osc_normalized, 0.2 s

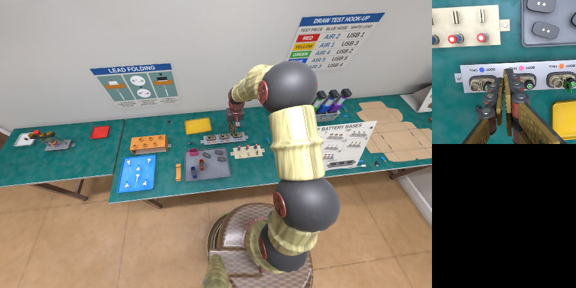R 608 98 134, -1 -1 -100, -12 99 -1, 0. Base. Camera 47 194 930, 51 0 -86, 1 -100 0

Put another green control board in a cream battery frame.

[0.129, 0.154, -0.048, 0.000, 0.000, 0.000, 1.00, 0.000, 0.000, 0.000]
